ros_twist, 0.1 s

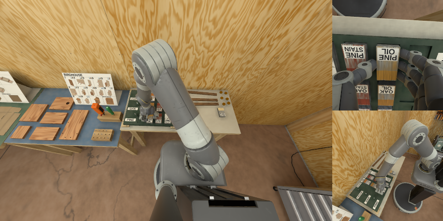R 420 299 47, 0 0 -100, 2 100 0, 47, tips 0 -37 175, 30 33 178, 0 33 178, -30 34 178. Base. Camera 7 157 879, 50 1 -87, 1 -100 0

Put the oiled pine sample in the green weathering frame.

twist: {linear: {x: 0.000, y: 0.000, z: 0.000}, angular: {x: 0.00, y: 0.00, z: 0.00}}
gripper: {position: 0.051}
thumb: {thumb_x: 0.000, thumb_y: -0.010, thumb_z: 0.001}
index: {index_x: 0.000, index_y: 0.000, index_z: 0.000}
middle: {middle_x: 0.000, middle_y: 0.011, middle_z: 0.000}
ring: {ring_x: 0.000, ring_y: 0.011, ring_z: 0.000}
cmd_vel: {linear: {x: 0.000, y: 0.000}, angular: {z: 0.00}}
